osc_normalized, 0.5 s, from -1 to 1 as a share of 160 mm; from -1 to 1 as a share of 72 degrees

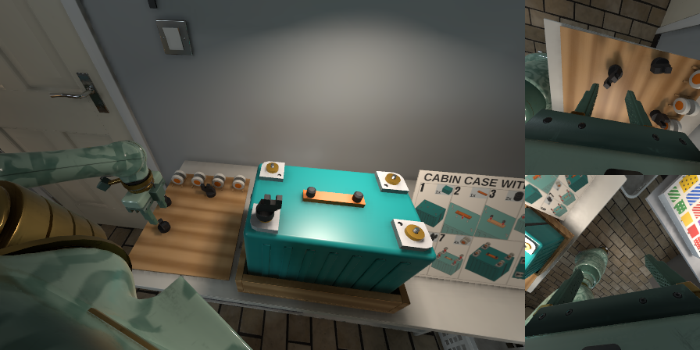R 414 -390 501, 0 0 -100, 0 -100 0, 110. L 238 516 105, 0 -1 -100, 86 51 -1, 48. Base. Head 38 45. Camera 142 50 625, 56 43 -71, 61 -79 0

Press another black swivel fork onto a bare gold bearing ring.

[0.000, 0.000, 0.000, 0.000, 0.000, 0.000, -1.00, -0.019, 0.059, -0.086, 0.001, -0.003, -0.022, 0.12, 0.000, 0.000, 0.000, 0.000, 0.000]
